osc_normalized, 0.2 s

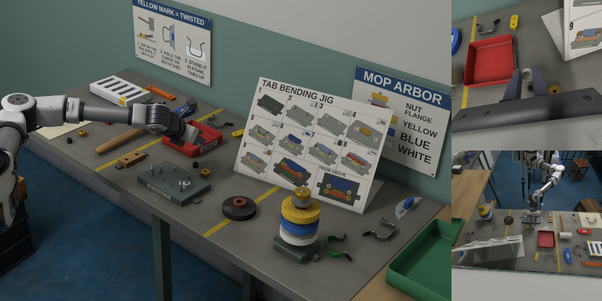R 902 242 898, 73 25 -64, 32 -95 0, 20. Base. Camera 112 -1139 1816, 46 72 -52, 85 -53 2

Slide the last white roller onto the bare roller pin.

[-0.297, -0.009, 0.006, 0.002, -0.002, -0.116, 1.00, 0.000, 0.000, 0.000]
